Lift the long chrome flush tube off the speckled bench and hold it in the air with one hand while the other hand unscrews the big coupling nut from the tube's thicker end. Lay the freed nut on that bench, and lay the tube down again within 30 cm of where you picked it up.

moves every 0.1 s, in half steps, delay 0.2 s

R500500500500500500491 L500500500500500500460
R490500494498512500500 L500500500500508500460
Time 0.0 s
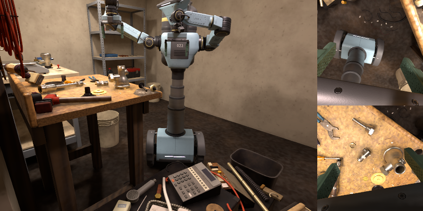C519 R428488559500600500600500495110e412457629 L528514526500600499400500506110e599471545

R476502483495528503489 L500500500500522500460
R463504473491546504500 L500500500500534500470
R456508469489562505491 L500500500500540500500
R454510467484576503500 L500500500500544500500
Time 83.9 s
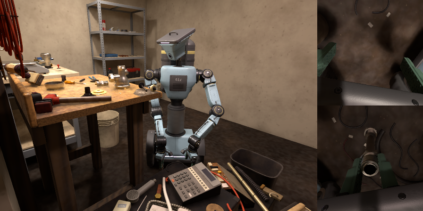C519 R508723538502600499461500408027e500635605 L562717537490599509480489597109e617621571

R500468500e500466498 L500472500e496468501
R500464500e500462500 L500466502e498464500
R500456500e500460500 L500456500e500458500
R500450500e501458504 L500450498e504456499
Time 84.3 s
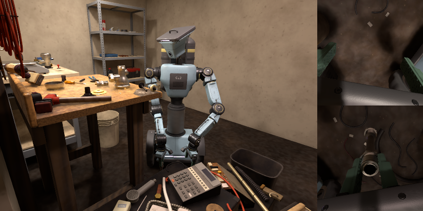C519 R508718538502600499461500408027e500628605 L562712538490599509480489597109e616614571

R500444500e504460507 L500446500e508454498
R500450500e503460503 L502452500e504456499
R500454500e500458502 L502456500e502458500
R500456500e500458500 L500460502e500458500
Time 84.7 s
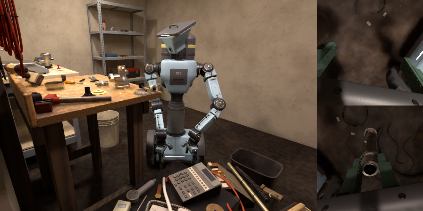C519 R508708538502600499461500408027e500621606 L562702537490599509480489597109e617606571

R500456500e500458500 L500458502e498458500
R500458500e500458500 L500458500e498458500
R500460500e500458500 L500460500e498460500
R500458500e500460500 L500460500e498460500
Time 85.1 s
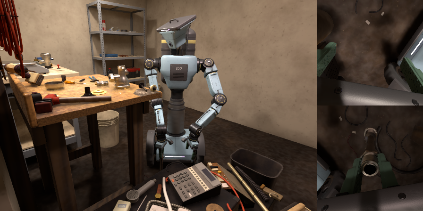C519 R508698538502600499461500408027e500612606 L563692537490599509480489597109e618597571

R500458500e500460500 L500460500e498460500
R500456500e500460502 L500458500e500458498
R500456500e500460502 L500458500e500458498
R500458500e500458500 L500460500e498460500
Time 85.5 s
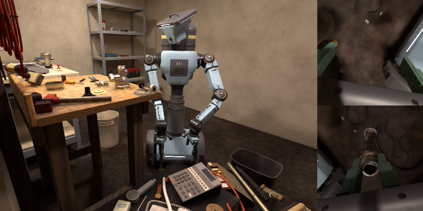C519 R508688538502600499461500408027e500601606 L562682537490599509480489597109e617586571

R500456500e500458500 L500458500e498458500
R500456500e500458500 L500460500e498458500
R500456500e500458502 L502458500e500458500
R500458500e500458500 L500458502e500458500
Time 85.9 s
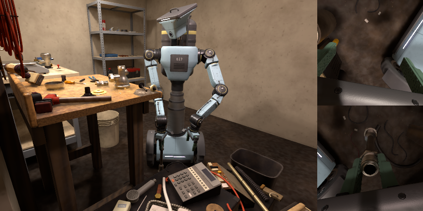C519 R508680538502600499461500408027e500594606 L562674537490599509480489597109e617579571

R500456500e502458500 L500456500e500458500
R500454500e502458502 L500456500e500458500
R500458500e500458500 L500460500e498458500
R500458500e500458498 L500462500e498458498
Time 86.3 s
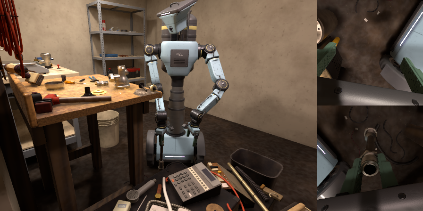C519 R508671538502600499461500408027e500585606 L562665537490599509480489597109e617570571

R500454500e500458500 L500456500e500458498
R502454500e500458500 L500456500e500458500
R502456500e500458500 L500458500e500458500
R500456498e500458500 L500458500e500458500
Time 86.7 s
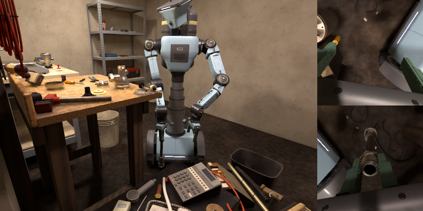C519 R508662538502600499461500408027e500575606 L562656537490599509480489597109e617560571

R498456500e500458500 L500458500e500458500
R500458500e500458500 L500460500e498458500
R500458500e500458500 L500460500e498460500
R500456500e500458500 L500458500e500458500
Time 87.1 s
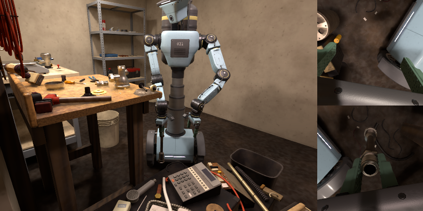C519 R508652538502600499461500408027e500566606 L563646537490599509480489597109e617551571

R500460500e500458498 L500462502e496460501
R500468500e499456494 L500468500e492462502
R500476500e499466494 L500476500e492470502
R500482500e500480498 L500484500e496480499
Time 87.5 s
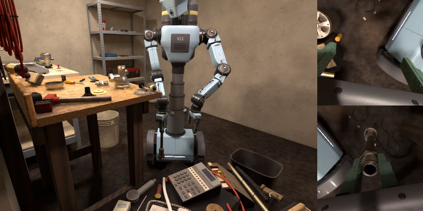C519 R508644538502600499461500408027e500557606 L563638537490599509480489597109e617542571

R500488500 L498492502
hold
hold
hold
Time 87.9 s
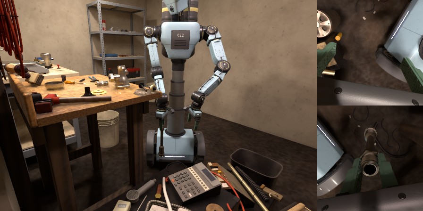C519 R508640538502600499461500408027e500552605 L562634538490599509480489597109e616537571

R505484497500494498500 L499492496498500502497
R513468493499488496500 L501486494497500507493
R520452487497478495500 L500484492496500511500
R522442487496470493500 L500482492497502513489
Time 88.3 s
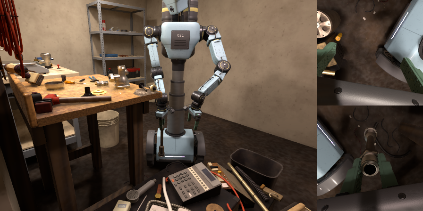C519 R509639538502600499462500407027e500552605 L562633537489599509480489597109e617537571

R521440485496464493500 L500476490495502515500
R521442485494462493500 L499470488494502520496
R521444485492460492500 L501466487491502524500
R522448487492460492500 L501464485490502529496
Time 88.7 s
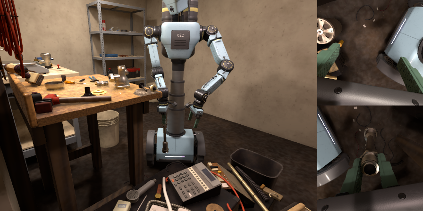C519 R514626535509600498487500401027e500552608 L562628535478597505483491598094e625536572

R520452487492462493500 L500460484488504531500
R520452487490462492500 L500456482485504536496
R518452488490462492500 L502452481484504538500
R518454488490462492500 L502450483484504540497
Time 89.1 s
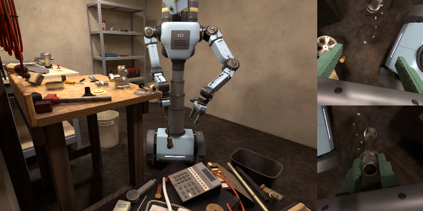C519 R518617533515599496513495401027e499553608 L562621532461592499486495599090e634534575

R518454488489462494500 L500452482484502540500
R518454488489462494500 L499456484483502536496
R518452490488462492500 L499460486483502534500
R518452488486462493500e479498486 L499462486485502532496
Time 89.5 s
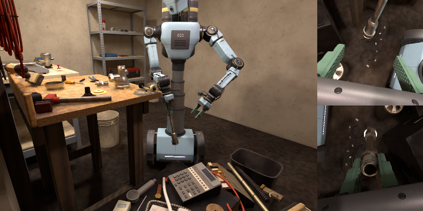C519 R522606530522597494543484411027e496553606 L563610527433574489489504599079e644534583

R518452488486462493500 L497466486484500530500
R520452487486462493500 L493470485486500528496
R520450487484464493500 L493476487487500523500
R521446485482464494500 L491478488486500521496
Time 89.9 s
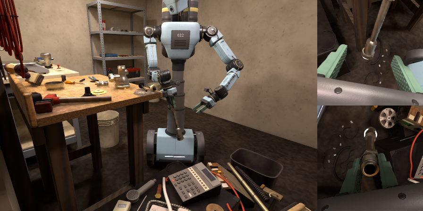C519 R526597527529595492563475427027e493552603 L563602525420557483488513598075e645537589

R520444487485464495500 L488482490488500521500
R522444487485466495500 L484486491491500516496
R521446485487472495500 L484494493496500509500
R520450487489478494500 L484500493498500502496
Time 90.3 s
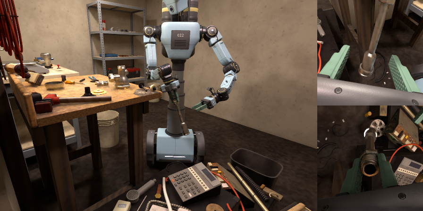C519 R531584524536593491581464454027e490550598 L560597522411539478485520597063e640542594

R514460491491484496500 L489502494
R511470494493488497500 L491502498500500500500
R505482497 L494502499
hold
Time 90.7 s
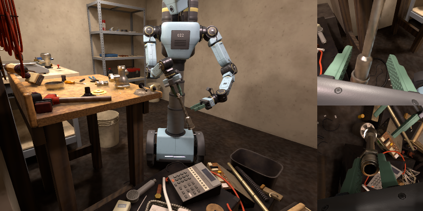C519 R535575522540591490586459470027e490549594 L557597521410537477484521596059e637543593

R500498500 L500500500
hold
L498500498
L481508490
L463514481
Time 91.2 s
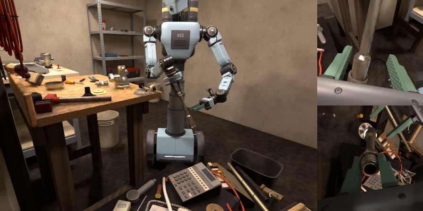C519 R535573522540591490586459472027e490548593 L557597520410537477484521596059e637543593

L453518482498500500500
L454518486e456506477
L461516490
L474512491500500498500
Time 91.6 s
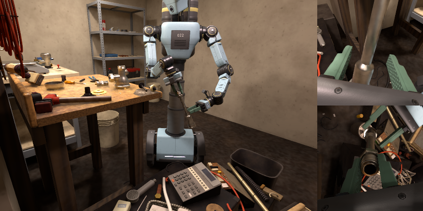C519 R535573522540591490586459471027e490548593 L549601517410536477484522596059e629545589

L485508497
hold
hold
L500498500500500500460
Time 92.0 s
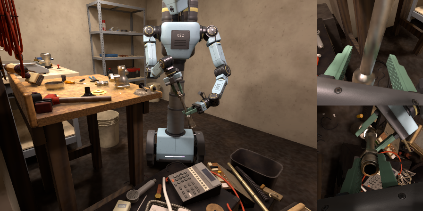C519 R535573522540591490586459471027e490548593 L544603516410537477485522596059e623546586

L500500500500500500460
L500500500500500500460
L500500500500500500460
L500500500500500500473
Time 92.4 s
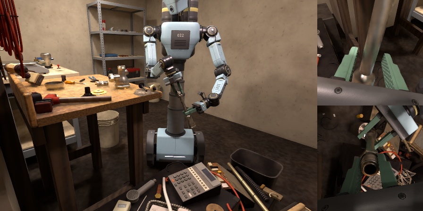C519 R535573522540591490586459471027e490548593 L544603516410537477485522596027e623546586

L500500500
hold
hold
R500498500500500498529
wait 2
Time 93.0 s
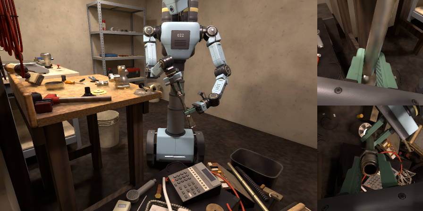C519 R535573522540591490586459471027e490548593 L544603515410537477484522596020e623546586

hold
hold
hold
R498494500
R492484502
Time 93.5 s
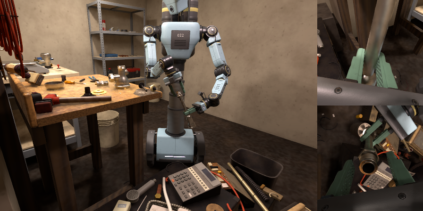C519 R535573522541591490586458472056e490548593 L544603515410537477485522596020e623546586

R486472503
R482462504
R479454507
R477450507
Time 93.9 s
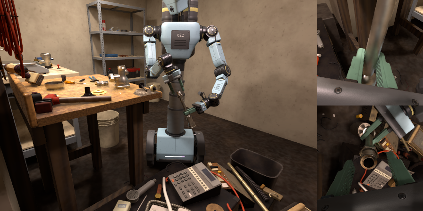C519 R533567522541591489586458472056e489548592 L544603515410537477485522596020e623546586

R479452507500502500500e472492484 L502488500
R481456506500506498500e462492484 L506472501
R481454508501512496503e460492486 L510452498
R480444511501516494500e458490485 L513434495
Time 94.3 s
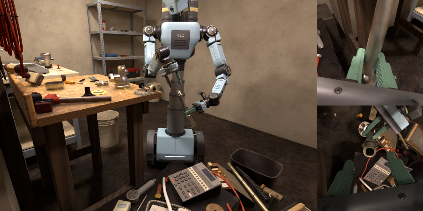C519 R528558523541591488586458471056e486547590 L544601515410537477484522596020e624545586

R474434510502522491500e449484483 L512414489
R465426510504528489500e440480480 L507400486
R462422506505536485500e436476481 L497392478510494506500
R460420505504542481500e435474484 L487392470525484513500
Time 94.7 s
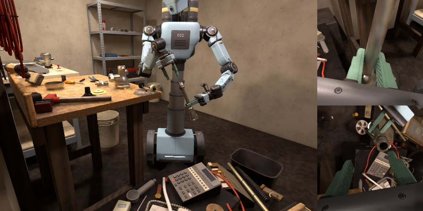C519 R522543526544588482576453456059e473543586 L547583513410537477484522596020e638538584

R459420501507548476504e434472490 L480398464539474520500
R456422495508554470500e433472494 L473406461551468528500
R457426491509556465500e433472501 L469418460556468531500
R459434489512558462500e434474508 L466428458556468533500
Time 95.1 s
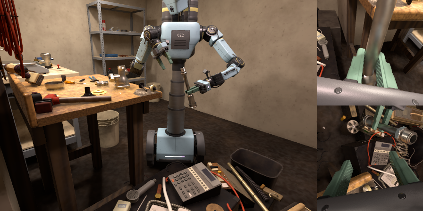C519 R514528526549582471552446434063e462539583 L544563507410533471469498595020e642532578

R460440484513558458500e436474516 L464434459554468533500
R461446482512556454500e453486521 L465440461555470535500
R467452481514554452504e488506519 L465442461555474537500
R471458478514550450500 L465444461554474539500
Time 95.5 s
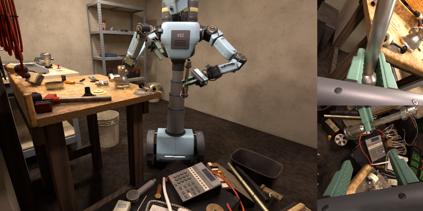C519 R504512522555568453496446416063e446532586 L535546497411522460455446571020e640523568

R474466473514548450500 L464444459552476540500
R475470471515546448500 L460444460552478542500
R479474470515542446500 L460442460552480542500
R483482471515538446500 L462440459553480544500
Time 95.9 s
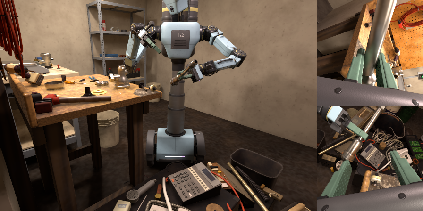C519 R498504517559552438448466422067e451537588 L527534488413513452468412534020e634516559

R490486472514532450500 L464438459548482543500
R494488471511526455500e571526499 L465438461542486540500
R498492472509522459500e590524492 L469442464534490533500
R505498474508518463500e592518492 L477446470526492527500
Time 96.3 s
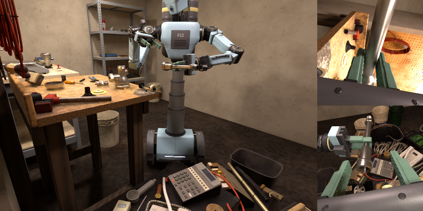C519 R496501511559539429424495435067e458542590 L520523480417505444494400500020e628512554

R507500476508514470500e584510492 L483452477519494520500
R510502479505512476500e578504491 L486464485513496513500
R509502486503508485500e556500494 L492476490508498508500
R505502493e526498498
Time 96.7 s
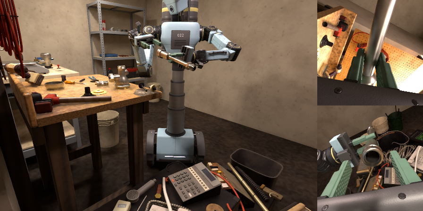C519 R497500505558527423419522446067e481546588 L515511474420500440514403480020e620507549

hold
hold
hold
hold
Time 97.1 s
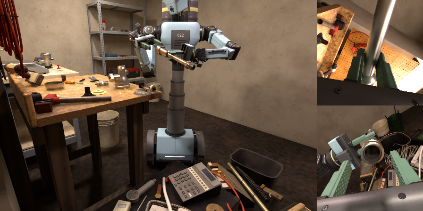C519 R497501504558526423419524447067e485545588 L514510473420500440516404479020e619506549

R509508484502500498500e523496493
R517518466503500497500e544490486
R527518457e540488485
R530514459502500498500
R524512468
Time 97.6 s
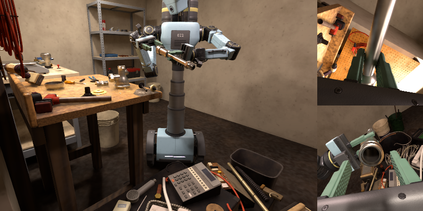C519 R499503500558526423419526447067e489544586 L514510473420500440516404479020e619506549

R518508478
hold
hold
hold
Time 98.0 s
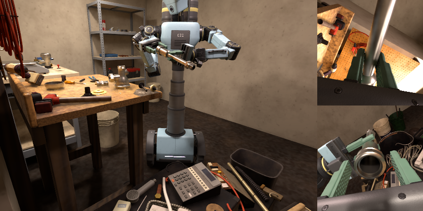C519 R504505493559526423419527448067e493543584 L514510473420500440516404479020e619506549

R500500500500500500460
R500500500500500500460 L500498500
R500500500500500500460
R500500500500500500460
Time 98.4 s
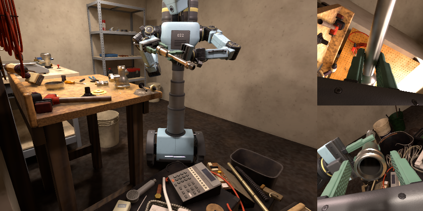C519 R505505493559526423419527448057e494543584 L514510473420500440516404479020e619506549

R500500500500500500490
R500500500500500500490
R500500500500500500490
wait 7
R500502500
hold
hold
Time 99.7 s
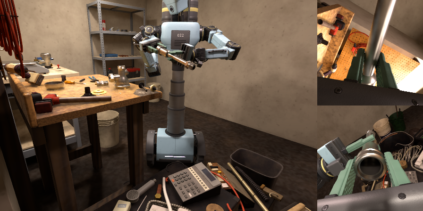C519 R505505492559526423419527447048e494543584 L514510473420500440516403479020e619506549

hold
R500500500484494522500
R500500500465486547500
R498500500451478566500
R498500500442474580500
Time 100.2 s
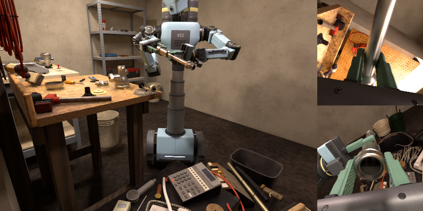C519 R505505492559526423419514443048e489544585 L514510473420500440515403479020e619506549

R498500500435474586500
R498500500433474586500
R498500500433474588500
R496500501433474588500
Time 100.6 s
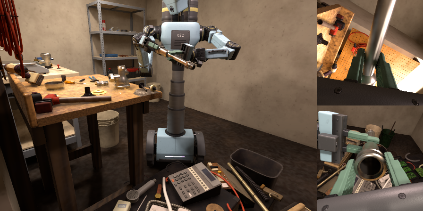C519 R505505493559526424445444438048e473544587 L514510473420500440515403479020e619506549

R496498501433472588500
R498498500433472586500
R498498500433472586500
R498496500433472586500
